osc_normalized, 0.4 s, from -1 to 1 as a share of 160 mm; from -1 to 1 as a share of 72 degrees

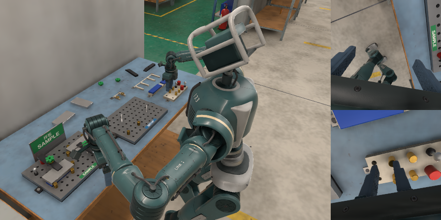R 380 -476 60, 0 0 -100, -21 -98 0, 28. L 373 349 195, 0 0 -100, 72 -70 0, 110. Base. Camera -1 888 941, 22 -77 -60, -95 -31 5

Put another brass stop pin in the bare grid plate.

[-0.008, -0.065, -0.135, 0.000, 0.000, 0.000, 0.50, 0.000, 0.000, 0.000, 0.000, 0.000, 0.000, -1.00, 0.000, 0.000, 0.000]
